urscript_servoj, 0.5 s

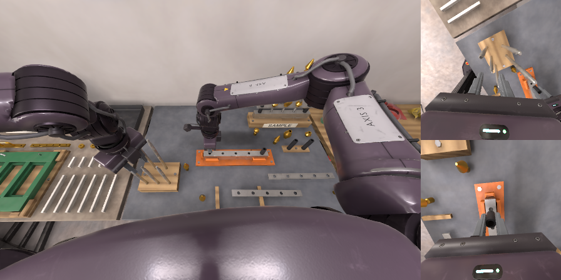R joints 94 18 -111 95 -70 3 83, 452 -41 956, 0 0 -100, 99 -10 0, 20. L joints 141 52 -130 140 -70 21 -135, 332 202 1104, 0 0 -100, 81 -59 0, 34. Torso joints 822. Base. Camera 126 -6 1520, 55 -6 -83, -11 -99 0
servoj([1.6457, 0.3062, -1.9345, 1.6561, -1.2244, 0.0439, 1.4473]) # right
rq_move(210) # right
servoj([2.4629, 0.9015, -2.2627, 2.4351, -1.2207, 0.3717, -2.3587]) # left
rq_move(176) # left
set_torso([0.822])
set_base([0.000, 0.000, 0.0000])

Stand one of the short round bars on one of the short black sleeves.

servoj([1.5971, 0.2979, -1.9634, 1.6257, -1.1768, 0.0073, 1.4267]) # right
rq_move(254) # right
servoj([2.2331, 0.9206, -2.2617, 2.4020, -1.1925, 0.1512, -2.3889]) # left
rq_move(255) # left
set_base([0.000, 0.000, 0.0004])
